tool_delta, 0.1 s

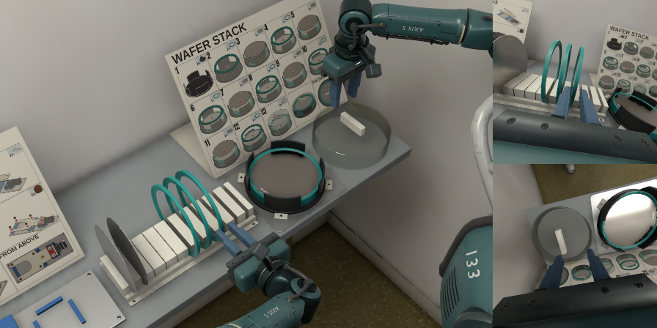R 193 879 986, -1 100 0, -78 -1 -62, 44. L -57 940 670, -61 13 78, 79 1 62, 18. Base. Camera 1920, -2 74 67, 100 2 0

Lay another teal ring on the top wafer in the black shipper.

R500500500 L500499513500500500500
